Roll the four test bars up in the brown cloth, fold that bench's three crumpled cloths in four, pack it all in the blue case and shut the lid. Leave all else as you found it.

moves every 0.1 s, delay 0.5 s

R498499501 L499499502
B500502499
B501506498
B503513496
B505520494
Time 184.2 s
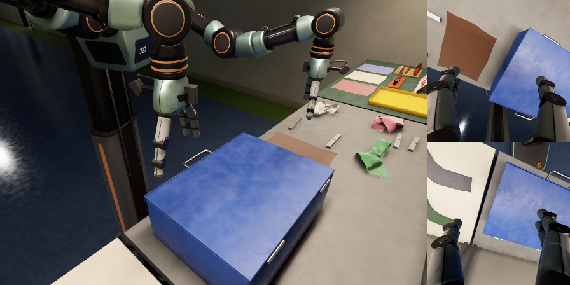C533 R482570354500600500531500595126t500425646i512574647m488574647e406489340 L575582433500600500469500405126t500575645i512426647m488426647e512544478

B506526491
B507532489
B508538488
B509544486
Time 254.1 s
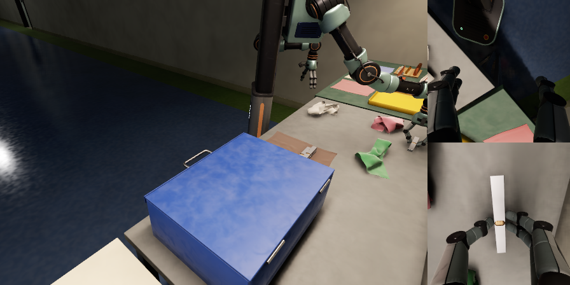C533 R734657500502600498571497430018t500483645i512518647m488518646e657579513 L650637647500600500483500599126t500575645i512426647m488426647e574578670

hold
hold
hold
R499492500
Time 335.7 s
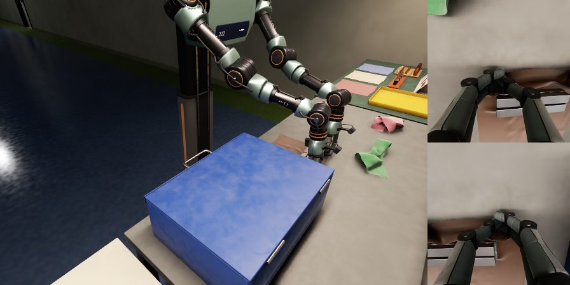C533 R600654443517598495435508425000t500497646i512500646m488505647e522573483 L623655475500599485434489426000t500505646i512501646m488495648e576574545

R496496502502500499500 L499496502
hold
hold
hold
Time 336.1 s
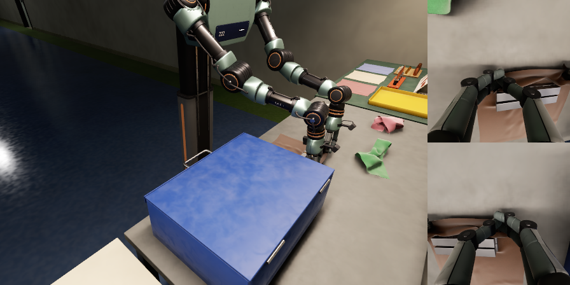C533 R598652444521598503436516425000t500497646i512500646m488505647e519576483 L622652476495598480434482427000t500505646i512501646m488495648e575577548

hold
hold
R499499500
R499499499
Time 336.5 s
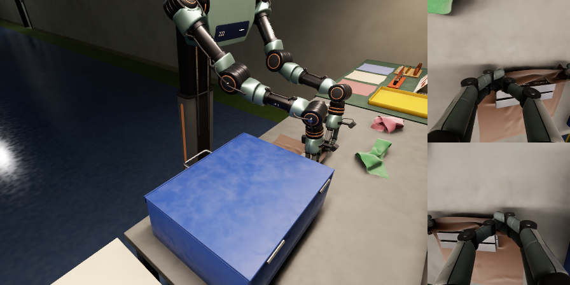C533 R597651444523597505436519425000t500497646i512500646m488505647e518577483 L622651477494597478435479427000t500505646i512501646m488495648e575577549

hold
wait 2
R496496503501500498500 L498496503497500500500
R492493505503500495500 L496494506494500501500
R490493507504500494500 L494493508493500501500
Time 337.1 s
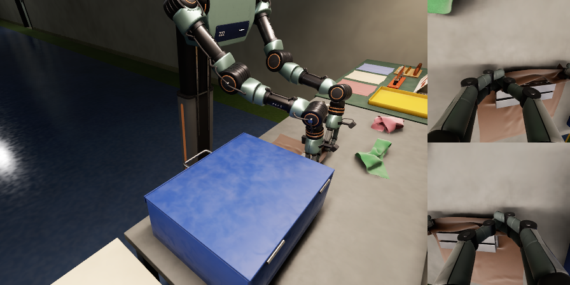C533 R597651444522597506436519425000t500497646i512500646m488505647e518577483 L622650476494597478435479427000t500505646i512501646m488495648e575577549

R490493507504500494500 L494492508493500501500
R490494506503500493500 L494494508493500501500
R490496506502500493500 L493496508493500500500
R489498507502500493500 L492498509492500500500
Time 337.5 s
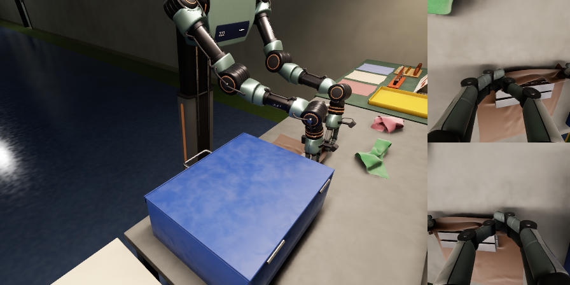C533 R596650445525596507437522426000t500497646i512500646m488505647e516579484 L622650477493596474435476428000t500505646i512501646m488495648e573580552

R489498508501500493500 L492498509492499500500
R490499508501500493500 L492499509493499500500
R490500508500500493500 L492500508493500499500
R490501507500500493500 L492501508494500499500
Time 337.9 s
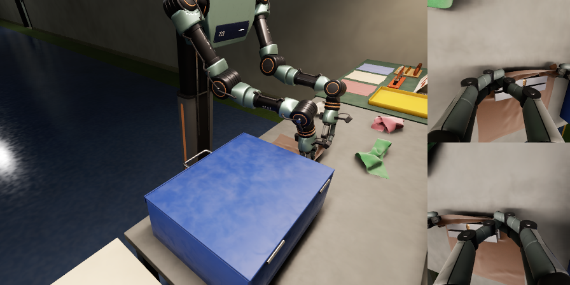C533 R593648447535593512440532427000t500497646i512500646m488505647e508585488 L619647480492593464435468431000t500505646i512501646m488495648e568585558

R491501506500500494500 L493501508494500500500
R492501506500500495500 L493501507495500500500
R492502507500501495500 L493502507495499499500
R492502507500501495500 L493501507495499499500
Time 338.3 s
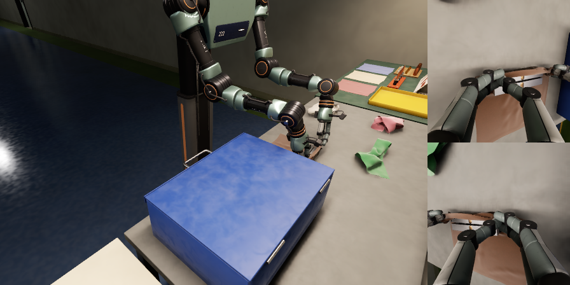C533 R589647450544589513443538427000t500497645i512500646m488505647e501590492 L616647483493589454436461434000t500504646i512501646m488495648e563590565

R492501506500500495500t500523486 L493502508495500499500
R495500504500500496500
L498500502
hold
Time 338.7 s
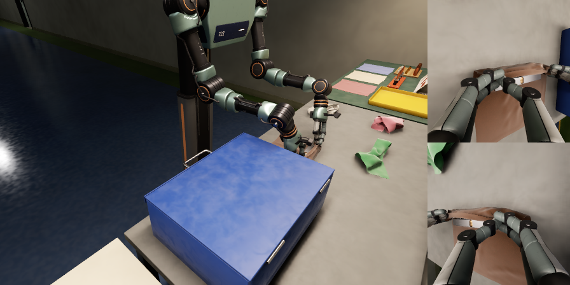C533 R586648453551585513446543428000t500497645i512500646m488505647e494593496 L614648485494585448436457437000t500504646i512501646m488495648e559593570

hold
hold
hold
R499500501
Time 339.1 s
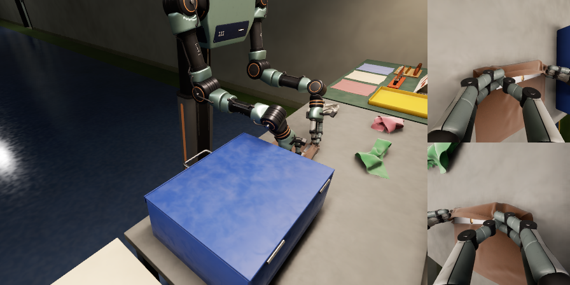C533 R584649455555582512448546428000t500497645i512500646m488505647e490594498 L612649487495583444435455439000t500504646i512501646m488495648e556594574

R499502501 L498501501
R499502501 L498502501
R498502501 L498502502
hold
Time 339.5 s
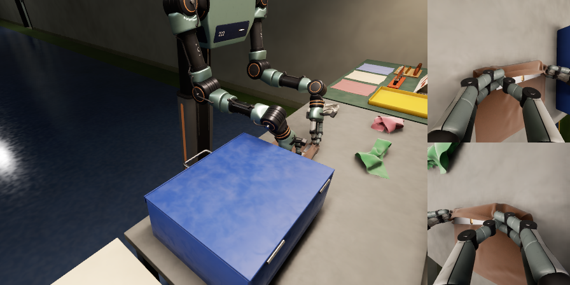C533 R584649454555582512448546428000t500497645i512500646m488505647e490594498 L612649487495583444435455439000t500504646i512501646m488495648e556594574

hold
hold
hold
R499499501t500521487i500484491m500481490 Lt500478487i500514492m500520490
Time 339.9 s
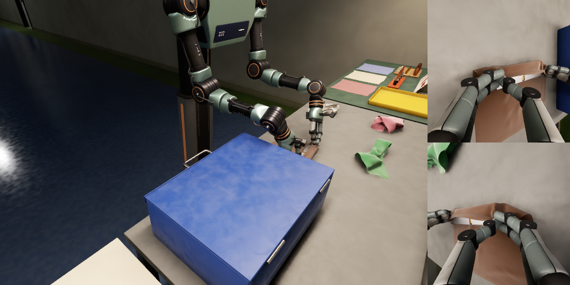C533 R584650454555582512448546428000t500497645i512500646m488505647e490594498 L611649487495583444435454439000t500504646i512501646m488496647e556594574

R498498502t500509493i500496496m500492495 L499499502t500490493i500502497m500508495
R497498502t500488499i500514500m500510499 L498499503t500510498i500484500m500490498
R497497502t500478500i500521500m500520499 L498498503t500519500i500475501m500480499
R497496502500500501500t500476501i500518501m500522500 L498496504t500523501m500478500
R497494502501500501500i500516501m500515500 L498494504500500501500t500516501i500485501m500484501
R496492502502499501500t500494500m500506500 L498493504501500502500t500507500m500494500
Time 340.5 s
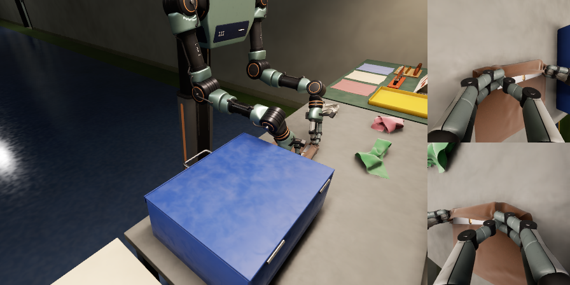C533 R584650455555582512448546428000t500497645i512500646m488505647e490594498 L611649487495583444435454439000t500504646i512501646m488496647e556594574

R495492502502499501500m500501500 L498492504501501502500t500501500
R495491502502499502500 L498492505502501502500
R495491503502499502500 L498491506502501502500
R493489503502499503500 L497490508502501503500
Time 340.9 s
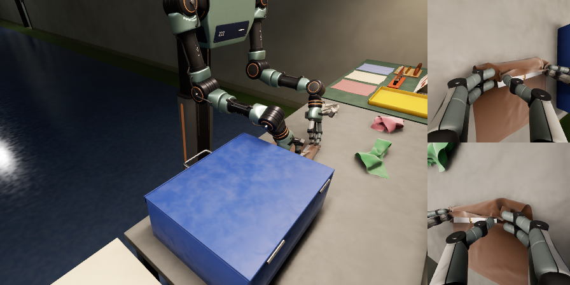C533 R583649455554583513447545428027t500477645i512518646m488522646e489594499 L611649489495583444435454439027t500523645i512479647m488478646e555595575

R489489505503499504500 L495489511503501504500
R484487507504499506500 L492487516505501505500
R480485509504498507500 L490485520506502505500
R478484510504498507500 L490484522507502505500
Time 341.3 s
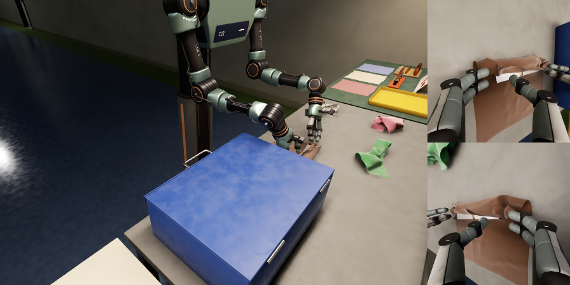C533 R581646456552584516447546429035t500473645i512525647m488525646e489594498 L610646490492584446436454438034t500526645i512475646m488475646e556595576

R479485510505498507500 L490485521507502505500
R487491506 L494491513504502504500
R495496502501499502500 L498496505502501502500
hold
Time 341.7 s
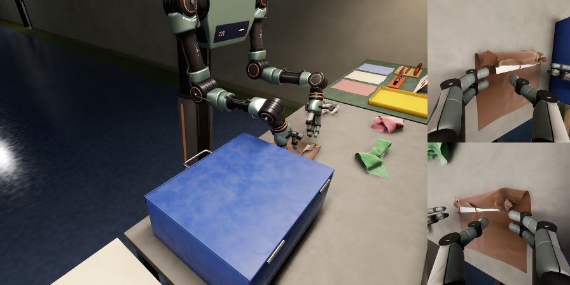C533 R577642458548586520446546430035t500473645i512525647m488525646e488595498 L608642494487585450438453437034t500526645i512475646m488475646e556595577

hold
hold
hold
L498499500
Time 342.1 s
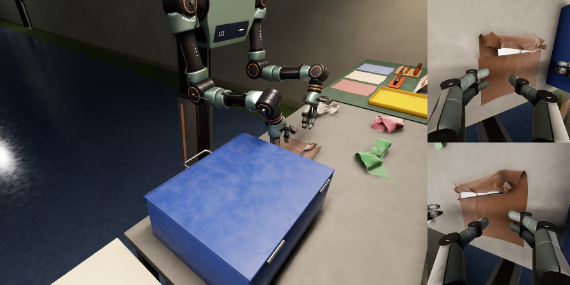C533 R569637461539588525443545431035t500473645i512525647m488525646e486595498 L604637503480588457439455435034t500526645i512475646m488475646e557595579

R500499501
R500499501
hold
hold
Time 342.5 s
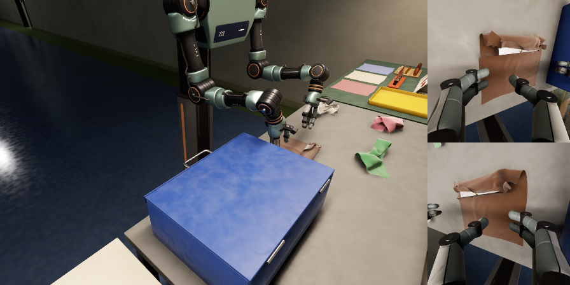C533 R569637461539589525443545431035t500473645i512525647m488525646e486595498 L605637502480588458439455435034t500526645i512475646m488475646e557595579

R514503489499500504500t500501500i500498500m500499500 L512503487504500499500t500498500i500501500m500501500
R529507477497500508500t500509498i500493498m500493499 L524507473509500497500t500491498i500507499m500506499
R538508471496499511500t500502500i500498500m500499500 L531508465511501497500t500498500i500502500m500501500
R538509471495499511500t500510497i500492498m500492498 L530509466511501497500t500490497i500508498m500508498
R533507475495500509500t500498501i500501501m500501501 L527507471510500497500t500502501i500499501m500500501
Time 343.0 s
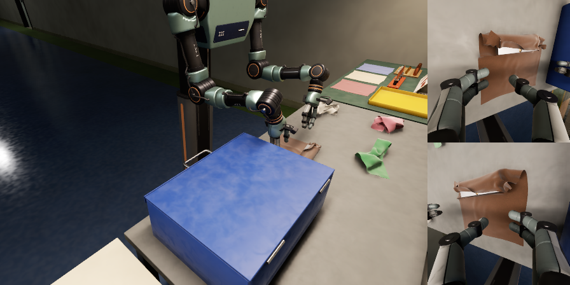C533 R569637461539589525443545431035t500473645i512525647m488525646e487595498 L604637502480588458439455435034t500526645i512475646m488475646e557595579

R528505479496500508500t500505499i500496499m500496499 L522505475509500497500
R520503484496500506500t500496502i500503501m500502501 L516503481506500497500i500497501m500498501
R511500492 L508501490503500498500
R501500499499500501500
